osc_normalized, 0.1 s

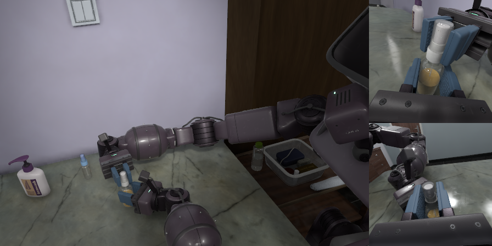R 868 -218 104, -33 94 0, 94 33 1, 23. L 866 -214 48, 85 -51 -8, -52 -86 0, 36. Camera 750 436 664, -10 -85 -51, -99 15 -5

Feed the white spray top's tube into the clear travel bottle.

[-0.001, -0.001, -0.003, 0.000, 0.000, 0.000, 0.59, 0.000, 0.000, 0.000, 0.000, 0.000, 0.000, 0.30]
